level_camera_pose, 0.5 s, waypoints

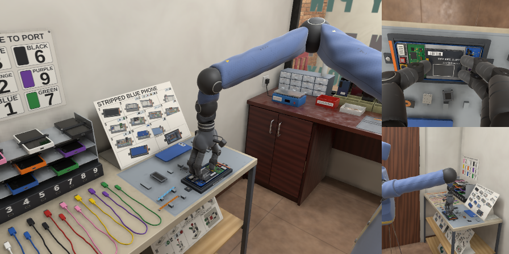R 53 595 878, 0 100 0, -69 0 -72, 52, tips 0 -38 177, 15 37 178, -15 37 178. Base. Camera 636, 0 42 91, 100 1 0
R513649470500600500431500428052t500500500i500500500m500500500 B500500500

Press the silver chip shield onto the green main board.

R513647469500600500431500428053i500501500m500501500
